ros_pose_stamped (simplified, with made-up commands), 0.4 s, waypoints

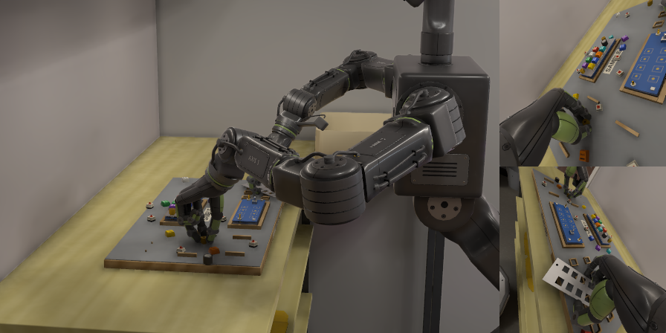R 375 -179 20, 0 1 -100, 72 69 1, 32, tips 15 13 111, 16 78 112, 6 44 65, -10 41 59, -22 40 53. L 463 181 36, 0 -1 -100, -86 51 -1, 7, tips 15 -33 124, 24 -53 126, 6 -55 125, -10 -40 66, -21 -39 60. Base. Camera 174 1693 581, 13 -96 -26, -99 -13 0
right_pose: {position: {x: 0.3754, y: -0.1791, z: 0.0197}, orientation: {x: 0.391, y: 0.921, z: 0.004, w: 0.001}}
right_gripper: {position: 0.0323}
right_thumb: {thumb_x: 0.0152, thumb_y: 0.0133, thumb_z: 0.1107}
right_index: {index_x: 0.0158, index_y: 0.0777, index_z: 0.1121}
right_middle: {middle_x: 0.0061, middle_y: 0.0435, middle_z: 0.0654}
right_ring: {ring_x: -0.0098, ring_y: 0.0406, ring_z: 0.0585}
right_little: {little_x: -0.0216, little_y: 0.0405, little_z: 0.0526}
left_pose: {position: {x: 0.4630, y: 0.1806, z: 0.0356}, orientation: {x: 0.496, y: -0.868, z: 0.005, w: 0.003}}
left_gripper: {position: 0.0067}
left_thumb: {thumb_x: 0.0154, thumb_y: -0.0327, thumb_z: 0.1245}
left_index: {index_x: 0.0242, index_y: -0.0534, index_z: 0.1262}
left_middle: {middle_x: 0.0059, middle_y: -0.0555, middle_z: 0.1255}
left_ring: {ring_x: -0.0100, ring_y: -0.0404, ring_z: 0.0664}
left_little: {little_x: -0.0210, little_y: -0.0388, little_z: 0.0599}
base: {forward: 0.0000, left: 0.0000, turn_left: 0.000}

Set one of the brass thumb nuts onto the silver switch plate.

right_pose: {position: {x: 0.3760, y: -0.1788, z: 0.0224}, orientation: {x: 0.390, y: 0.921, z: 0.005, w: 0.000}}
right_gripper: {position: 0.0278}
right_thumb: {thumb_x: 0.0152, thumb_y: 0.0173, thumb_z: 0.1107}
right_index: {index_x: 0.0156, index_y: 0.0757, index_z: 0.1113}
right_middle: {middle_x: 0.0060, middle_y: 0.0440, middle_z: 0.0648}
right_ring: {ring_x: -0.0098, ring_y: 0.0415, ring_z: 0.0576}
right_little: {little_x: -0.0215, little_y: 0.0413, little_z: 0.0523}
left_pose: {position: {x: 0.4590, y: 0.1770, z: 0.0571}, orientation: {x: 0.519, y: -0.855, z: 0.004, w: 0.003}}
left_gripper: {position: 0.0000}
left_thumb: {thumb_x: 0.0152, thumb_y: -0.0395, thumb_z: 0.1231}
left_index: {index_x: 0.0231, index_y: -0.0527, index_z: 0.1245}
left_middle: {middle_x: 0.0058, middle_y: -0.0551, middle_z: 0.1247}
left_ring: {ring_x: -0.0100, ring_y: -0.0404, ring_z: 0.0617}
left_little: {little_x: -0.0200, little_y: -0.0388, little_z: 0.0564}
base: {forward: 0.0000, left: -0.0002, turn_left: 0.000}
